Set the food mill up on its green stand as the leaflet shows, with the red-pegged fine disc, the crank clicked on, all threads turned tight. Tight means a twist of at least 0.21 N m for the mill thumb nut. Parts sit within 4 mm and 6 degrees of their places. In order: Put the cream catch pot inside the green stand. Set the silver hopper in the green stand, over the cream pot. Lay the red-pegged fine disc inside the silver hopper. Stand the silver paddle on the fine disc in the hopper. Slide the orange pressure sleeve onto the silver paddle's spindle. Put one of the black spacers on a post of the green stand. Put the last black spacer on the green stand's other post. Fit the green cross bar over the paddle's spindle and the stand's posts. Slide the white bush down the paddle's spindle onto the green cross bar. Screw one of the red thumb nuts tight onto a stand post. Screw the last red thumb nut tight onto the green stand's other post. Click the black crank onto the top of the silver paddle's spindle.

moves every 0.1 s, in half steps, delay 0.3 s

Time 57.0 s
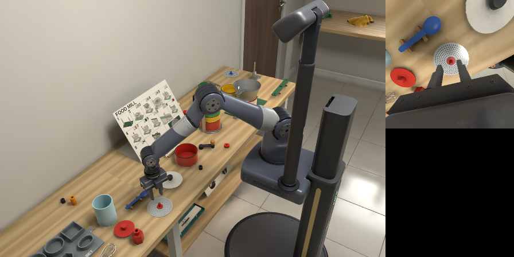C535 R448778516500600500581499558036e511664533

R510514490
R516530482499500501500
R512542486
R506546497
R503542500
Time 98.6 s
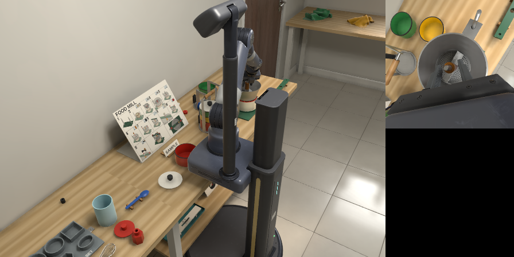C535 R573752715492587549599500516041e552644628

R459388462482516498500
R418440429482516498500
R389484407482516498500
R378498398482516501500
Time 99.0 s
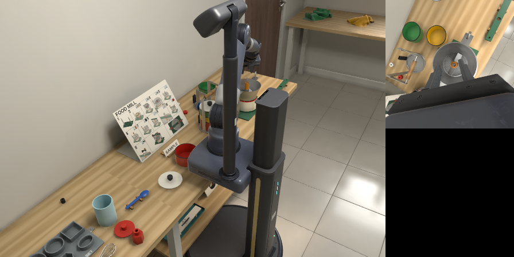C535 R572730714494589546599500512044e547635619

R379502399482516501500
R381504401482514501500
R376504399483514502500
R375504398483514502500
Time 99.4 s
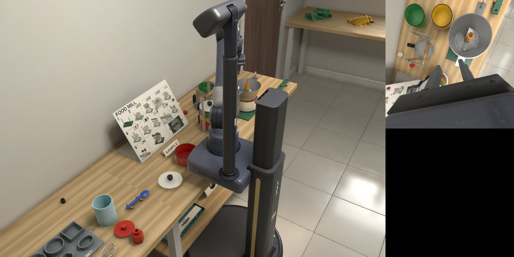C535 R547722693501595532600500497044e534625603

R375504398481514504500
R378502401483514505500
R379502402483514505500
R378502401481514506500
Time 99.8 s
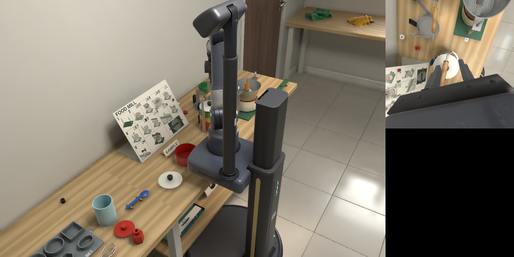C535 R520722671504598520599499486044e526621588

R374502399481516506500
R376502402481516506500
R375502401483514508500
R375502401483514508500
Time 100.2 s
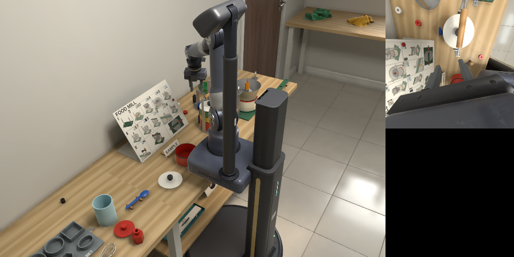C535 R497722652503600509597499476044e523619580

R374500399483514508500
R375500401481514509500
R372500400483516511500
R372500400483516511500
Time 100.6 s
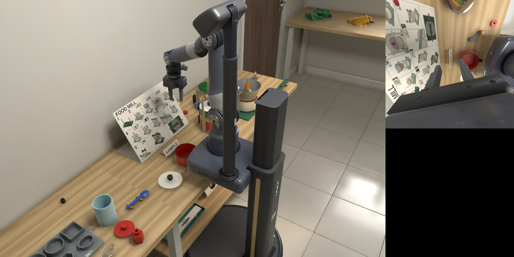C535 R467722628499600496593499464044e520619579

R372500400483514511500
R369500400483514511500
R369498400483516511500
R369498400483516511500
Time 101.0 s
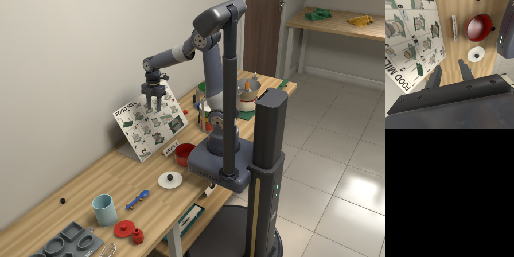C535 R440722606492599485589500454044e511621580

R373500402484514512500
R368500399485516514500
R371498402485516514500
R372496403484514512500
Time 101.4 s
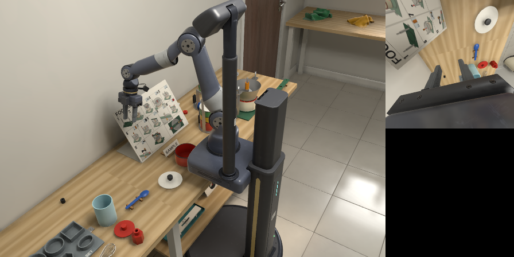C535 R412722585484596475583499444044e496625580

R369496400485516514500
R369498400485516514500
R371502402485516514500
R369508403487516515500
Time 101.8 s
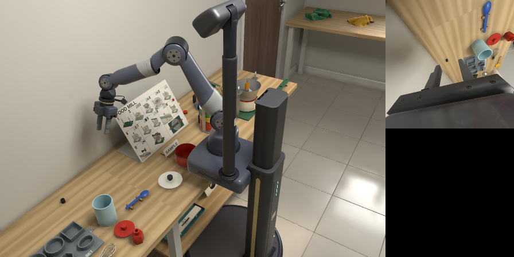C535 R387721566475592469577499436044e480632576

R383532412488514517500
R398570423487514515500
R423608443490512512500
R454636469491510511500
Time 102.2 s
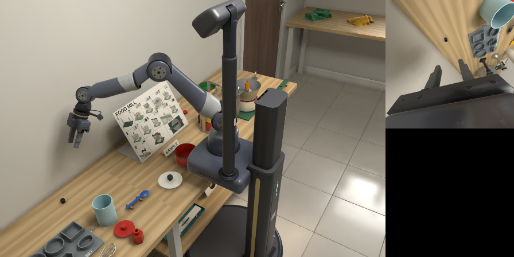C535 R359722545463586465569499427044e462645569

R481648488493508510500
R494652497495506507500
R500640500497506506500
R501620501497504506500
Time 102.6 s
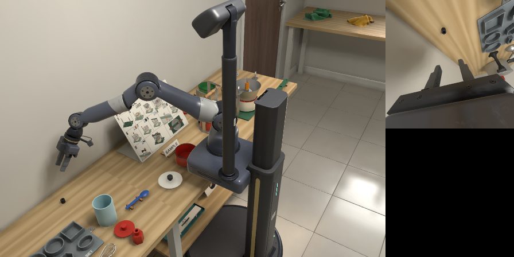C535 R343744532453580462562499422044e449663563

R503580503498502504500
R503532503
hold
hold
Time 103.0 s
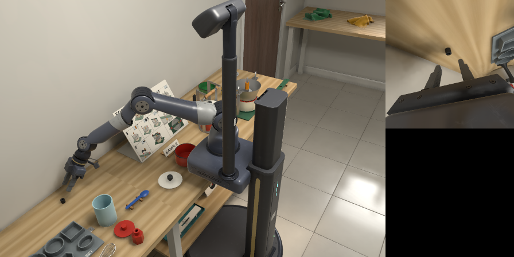C535 R342776531449577462559499419044e441679562

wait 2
R504498502
hold
R504496502
hold
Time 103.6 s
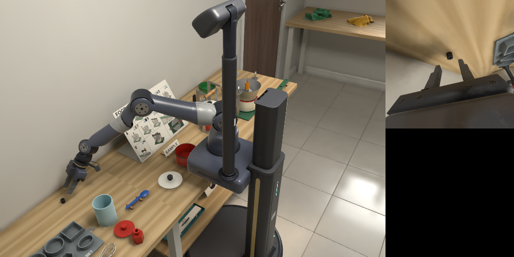C535 R342778532448577462559500419044e440682561

hold
R492518491
R481538482
R475544479
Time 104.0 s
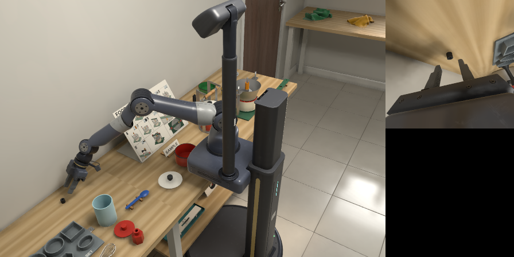C535 R342778532448577462559500419044e441681562

R475534482
R481528485
R486522488
R493510493
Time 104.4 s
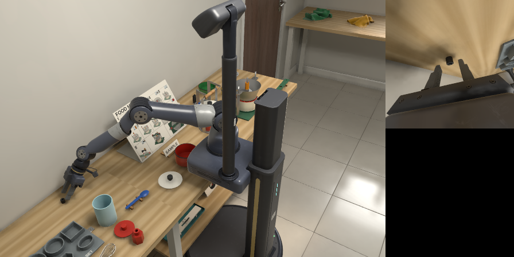C535 R338786528448577462559499419044e438690560

hold
hold
hold
R501496501500500500460
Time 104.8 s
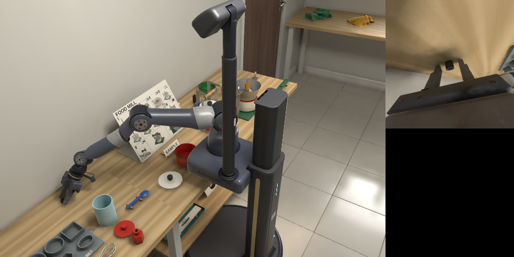C535 R335790526448577462559499419044e437699558

R501498501500500500460
R503498500500500500461
hold
R503496500
hold
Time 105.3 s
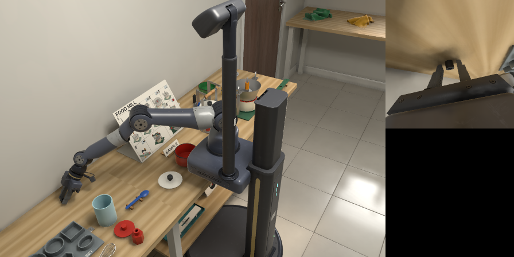C535 R335790526448577462559499419030e437700558

R501494501
R501490501
R503472500
R504444502
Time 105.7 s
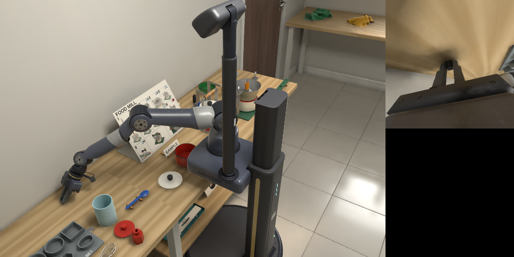C535 R335790526448577462559499419019e437700558

R504414502
R503390500
R503388500
R504406499
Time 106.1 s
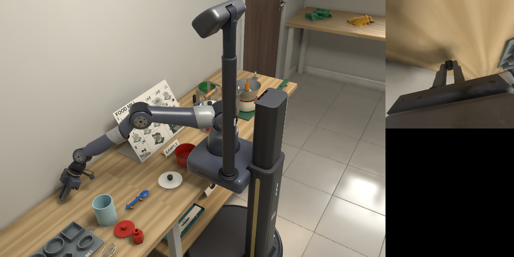C535 R335784526448577462559500419019e438694559

R504442502500500500500
R503474500
hold
hold
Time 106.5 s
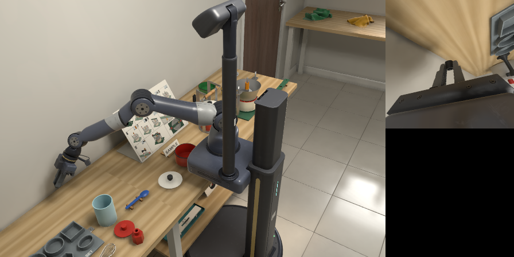C535 R335762526448577462559500419019e442679559

hold
B500499500
B498493500
B495484500
